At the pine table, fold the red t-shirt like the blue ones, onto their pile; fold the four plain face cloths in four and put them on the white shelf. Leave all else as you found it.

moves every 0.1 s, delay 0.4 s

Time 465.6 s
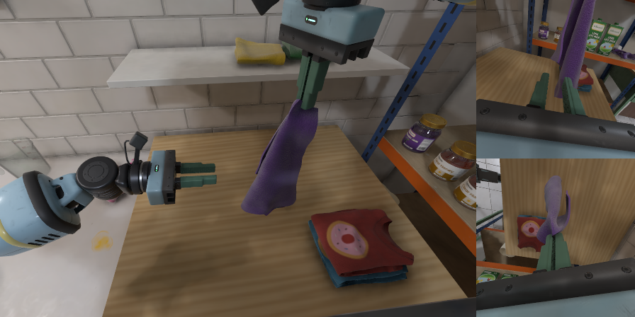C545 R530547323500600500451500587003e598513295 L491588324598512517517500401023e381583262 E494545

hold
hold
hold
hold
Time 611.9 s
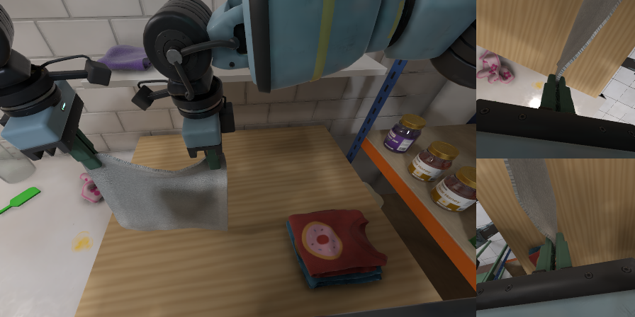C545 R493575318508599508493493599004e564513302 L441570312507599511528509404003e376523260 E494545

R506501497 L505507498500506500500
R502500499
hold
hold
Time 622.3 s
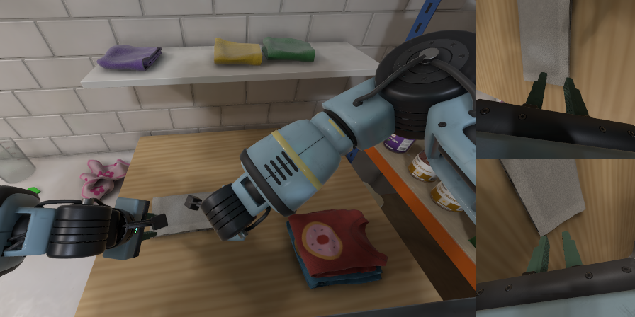C545 R503625323507586550501450586022e561532309 L451624312512588547489548413029e375550266 E494545

R506483506496509504500 L510502503496517506504
R506483508496509505500 L509501505496517506500
R507483509496509505500 L509501506496518506504
R508483511497509505500 L510501508496518506500
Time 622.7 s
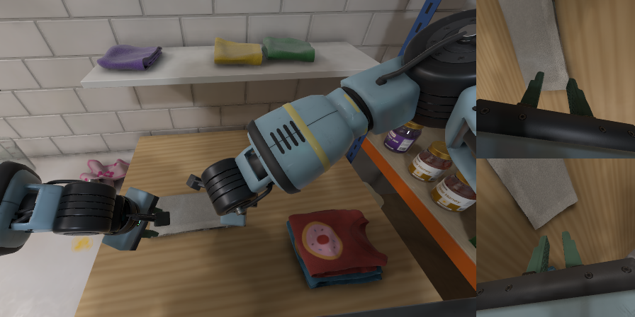C545 R505617324509590543511456589022e565527308 L455622313516592536467540414038e379544270 E494545

R508483512497509505500 L510501509496517506503
R507484513497509505500 L510502510496517505500
R507485514496509505500 L509503511496517505504
R508486515496508505500 L509503511496517506500
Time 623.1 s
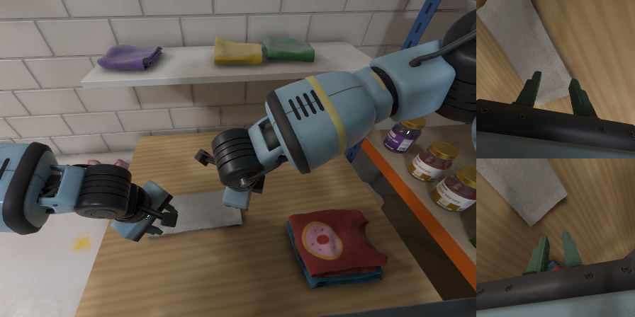C545 R508610327508593536526463589022e573525307 L460623315515595526443530424046e385540276 E494545

R508487516497508504500 L509503511496516506503
R508488515498508504500 L509503512496515505500
R508489515497507504500e509497497 L508503512497515505500e520500512
R507490515497506504500 L507503512497514504500e519500511
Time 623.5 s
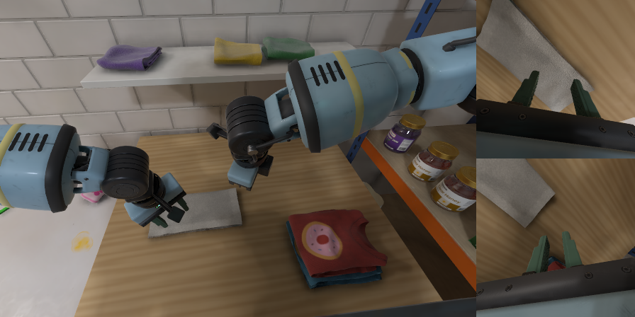C545 R511603333505595530541470586022e580523305 L464624319513598517423521440053e392538282 E494545

R507490515498506504500 L507503512497513504505
R507491515498507503500 L507504512497512504500
R507492514498506503500 L506503512498511504500
R507494514498506503500 L506504511498511504500
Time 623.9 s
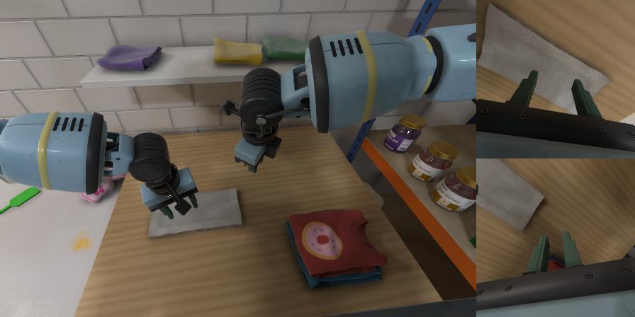C545 R515597340502597525552478582022e585523304 L468625324508599508409511459056e401539287 E494545

R506495513498505503500 L506504510498510504500
R503496508499503502500 L504502506499506502500
L501501502500502501503
R500500500 L499500501500500500500
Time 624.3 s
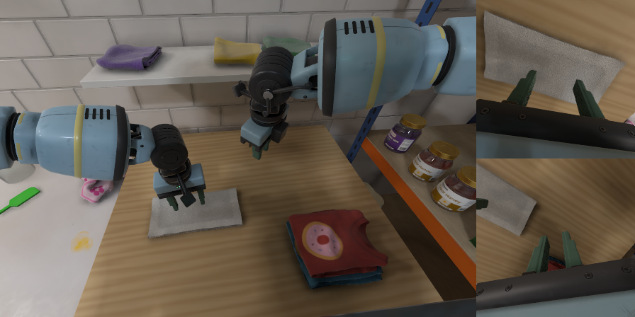C545 R518593346499598522561483577022e587523304 L471626329503600502403504477061e409540291 E494545

hold
L500500500
R500500500
hold
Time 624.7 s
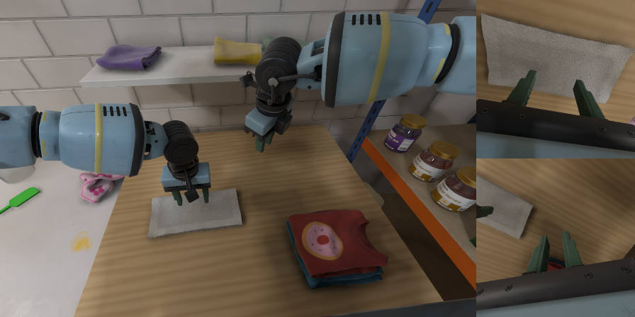C545 R520591349497598520565487574022e588524303 L473627331500600500401500486064e413542293 E494545

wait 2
L500505500
L500511500
L501516500
L502517500
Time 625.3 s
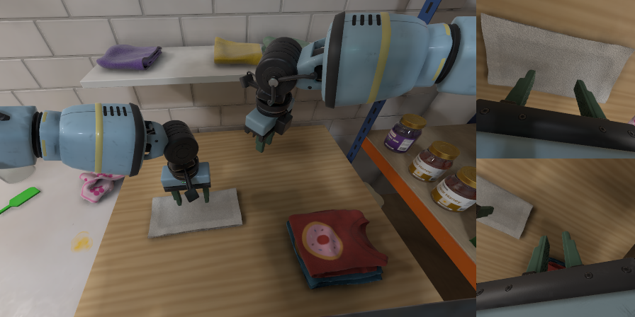C545 R520591349498598520565486574022e589524303 L473627332500600500401500486064e413542293 E494545

L501517499e506507502
L501516500500499500500
L501515500
L500514499
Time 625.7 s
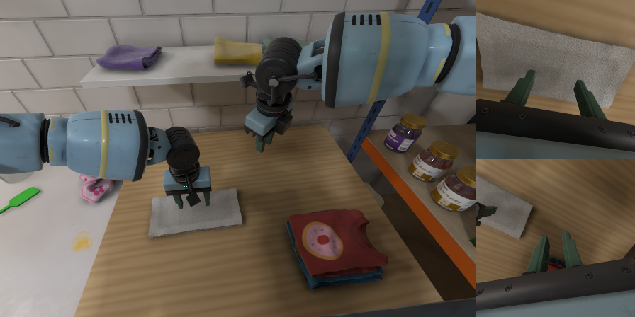C545 R520591349498598520565486574022e589524303 L473632332500600500401500486064e414544293 E494545

L501507500500500500497
hold
L500505500500500500500
hold
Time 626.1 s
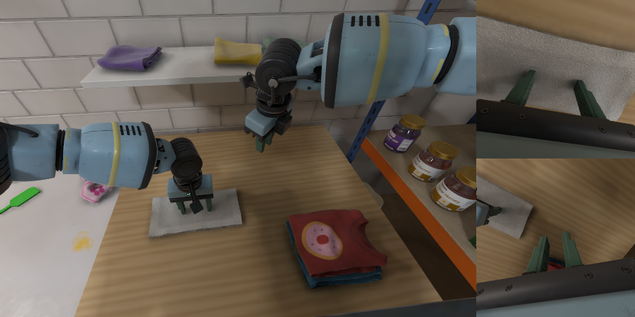C545 R520592350498598520565486574022e588524304 L473639332500600500401500485064e416549294 E494545

hold
hold
L499504500500500500490
L499504500500500500490
L500504500500500500490
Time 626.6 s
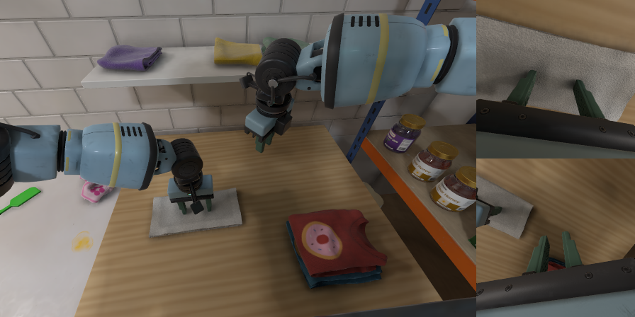C545 R520592350498598520565486574022e588524304 L473639332500600500401500485061e416549295 E494545

L500504499500500500490
hold
hold
hold
L499504499499500500490
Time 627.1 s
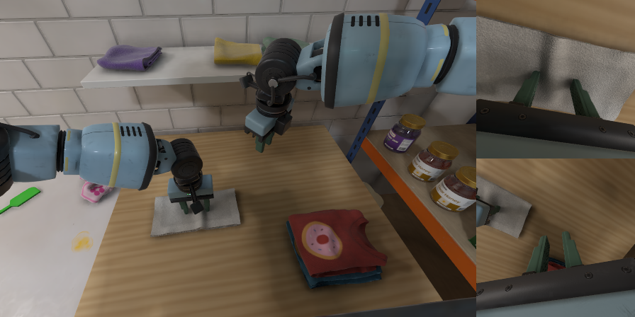C545 R520592350498598520565486574022e588524304 L473639332500600501401500485044e416549295 E494545

hold
L500504500500500500497
hold
L499503499500500500490
hold
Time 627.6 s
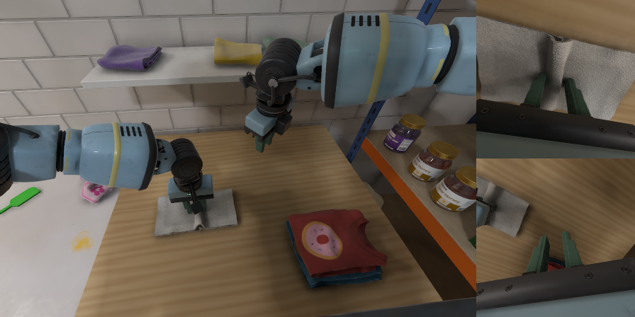C545 R520592350498598520565486574022e588524304 L473639332500600501401500485033e416549295 E494545

hold
hold
L499503500499500501490
hold
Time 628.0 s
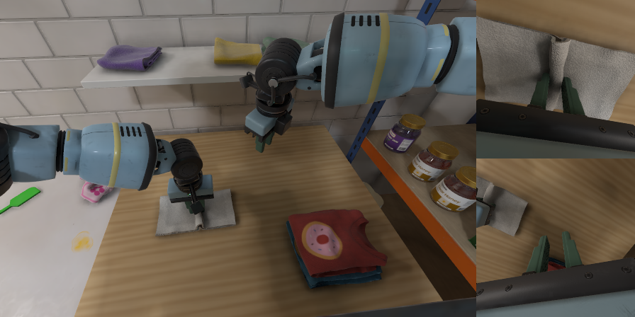C545 R520592350498598520565486574022e588524304 L474639332501600501401501485021e416549294 E494545

L499504499500500500495
L498504499500500500500
L498503499499500500493
hold
L498504499500500501494
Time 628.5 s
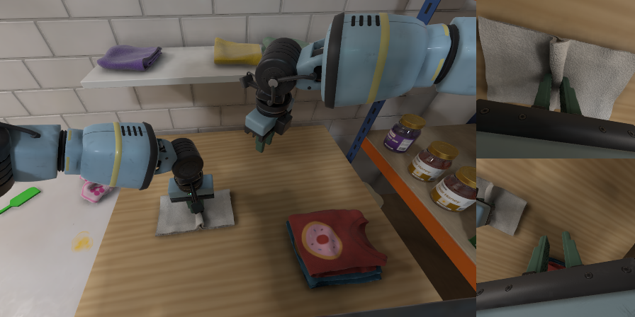C545 R520592350498598520565486574022e588524304 L474639332500600500401500485015e416549295 E494545

L498503499500500501494
L498502499499500500494
hold
hold
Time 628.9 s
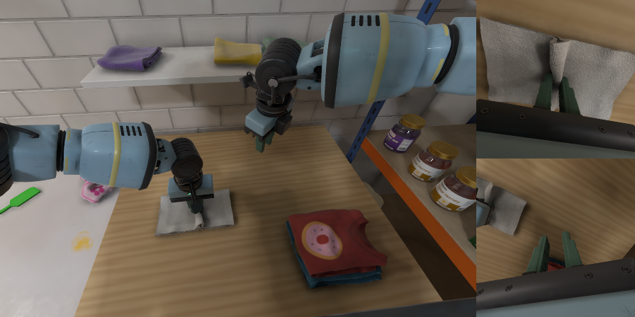C545 R520592350498598520565486574022e588524304 L474639332501600500401501486012e416549295 E494545

hold
L499495500
L499487500
L499481500
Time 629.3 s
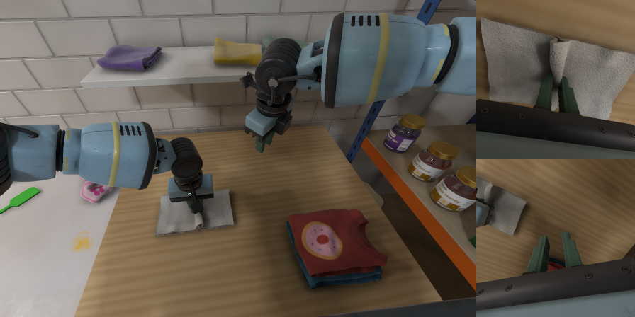C545 R520592350498598520565486574022e588524304 L474639332501600500401501486011e416549294 E494545

L500478500e497484498
L500476499
L500474500
L500472500500499500500
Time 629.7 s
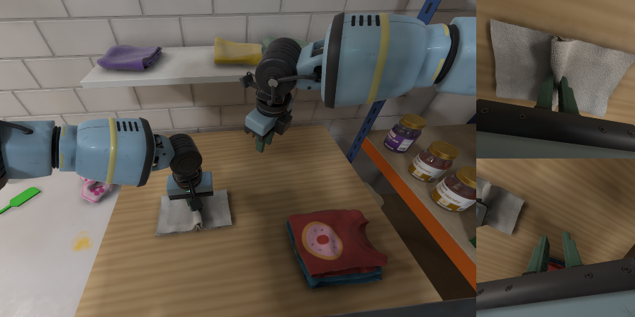C545 R520592350498598520565486574022e588524304 L473635332500600500401500486010e415547294 E494545

L500471500
L500471501
L500471500e499483497
L500471500e498482496
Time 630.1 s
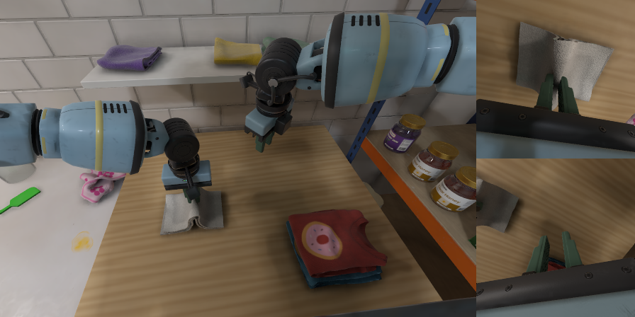C545 R520592350498598520565486574022e588524304 L473624332500600500401500486010e413541293 E494545

L500474500e498485496
L500476500
L500477500
L500479500
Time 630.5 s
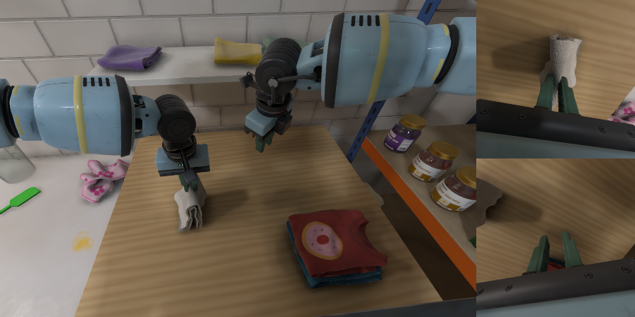C545 R520592350498598520565486574022e588524304 L473611332500600500401500485010e412534291 E494545

L500483500
L500490501
hold
hold
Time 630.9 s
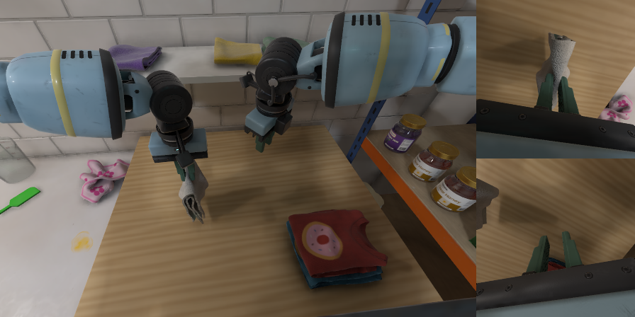C545 R520592350498598520565486574022e588524304 L473600332500600500401500485010e411528290 E494545

hold
hold
hold
hold
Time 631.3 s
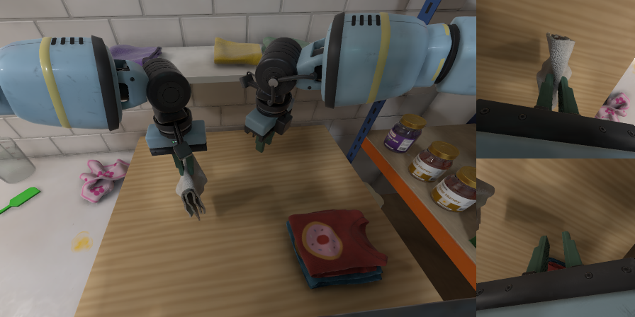C545 R520592350498598520565486574022e588524304 L473597332500600500401500485010e411526289 E494545

hold
hold
hold
hold
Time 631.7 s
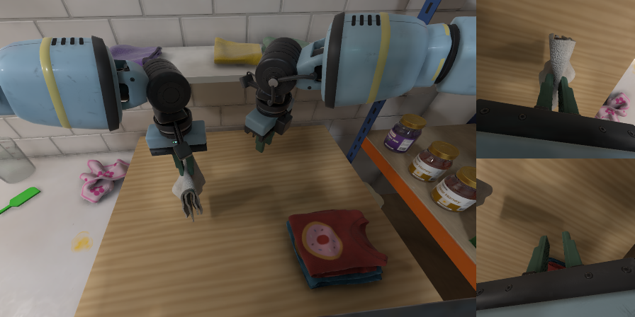C545 R520592350498598520565486574022e588524304 L473597332500600500401500485010e411526289 E494545

hold
hold
hold
hold
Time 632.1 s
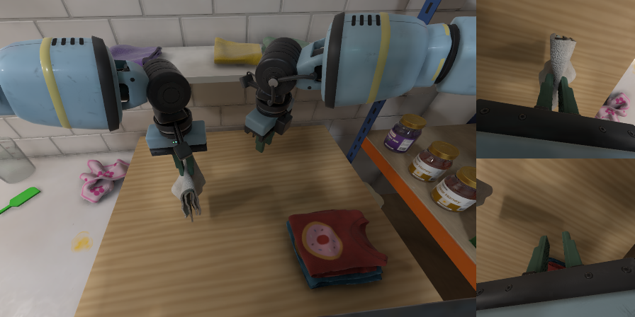C545 R520592350498598520565486574022e588524304 L473597332500600500401500485010e411526289 E494545

hold
hold
hold
hold
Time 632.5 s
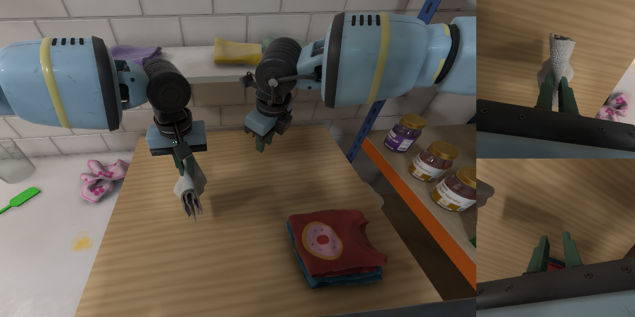C545 R520592350498598520565486574022e588524304 L473597332500600500401500485010e411526289 E494545

hold
hold
hold
hold
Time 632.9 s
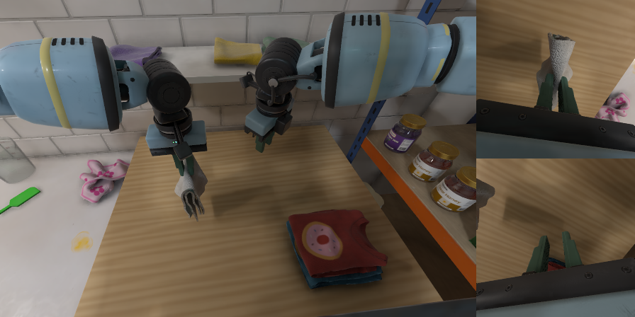C545 R520592350498598520565486574022e588524304 L473597332500600500401500485010e411526289 E494545

hold
hold
hold
hold
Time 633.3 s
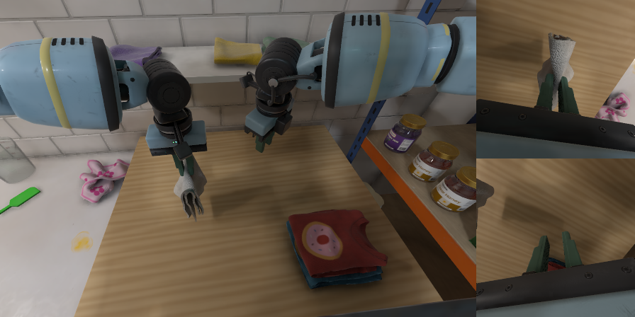C545 R520592350498598520565486574022e588524304 L473597332500600500401500485010e411526289 E494545

L500487500502498500500
L500475501504495500500e499483494
L501469502504494500500e500480493
L501470501504494500500e500482493
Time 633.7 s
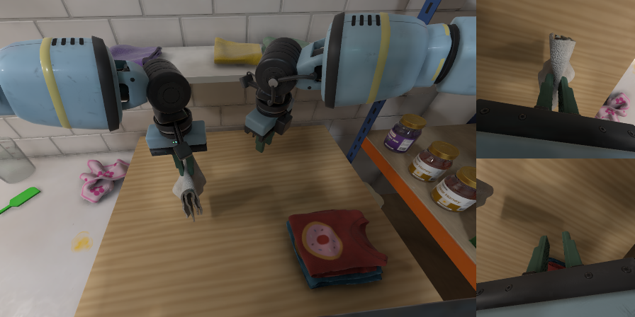C545 R520592350498598520565486574022e588524304 L473597332500600500401500485010e411526289 E494545

L500471502504494500500
L500469503505493499500
L500471502505493499500
L501470503505493500500
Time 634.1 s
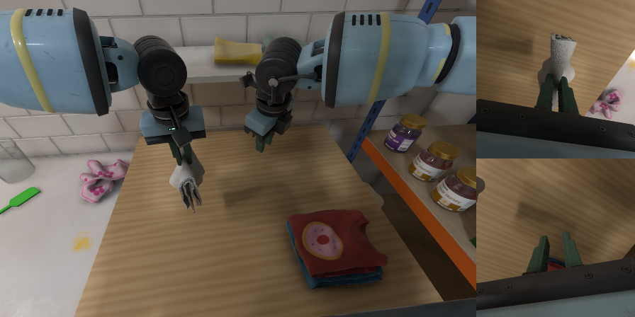C545 R520591349498598520565486574022e588524303 L474587332500600505402501478010e410520287 E494545

L501469503505493500500e503481491
L500470503505493500500
L500469504506491499500
L500470505507490498500
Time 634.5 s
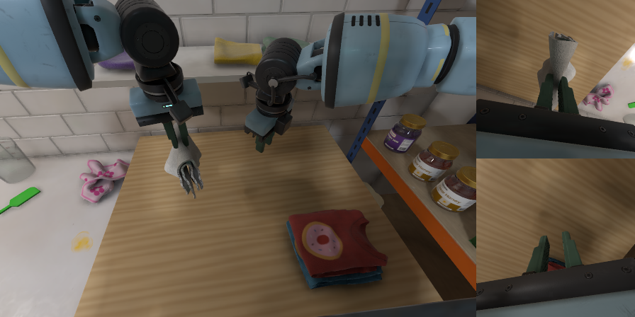C545 R520592350498598520565486574022e588524304 L474574333500599512405504469010e410514284 E494545

L500469507508489497500
L500468508509487495500e502484490
L500467509509486495500e503483489
L500467511509486495500e505485491
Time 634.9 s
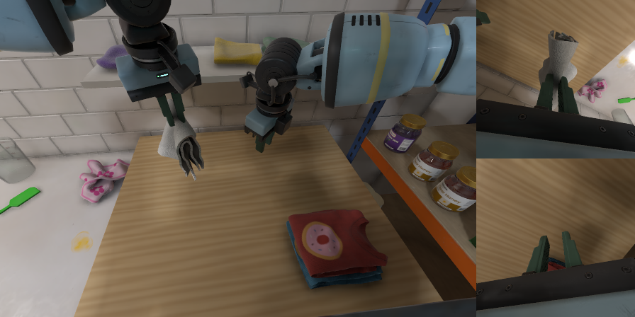C545 R520592350498598520565486574022e588524304 L474560335499598521410508458010e411507280 E494545

L500468514509486495500e506487492
L499470515510486495500
L498472517510485495500
L498474518510485495500
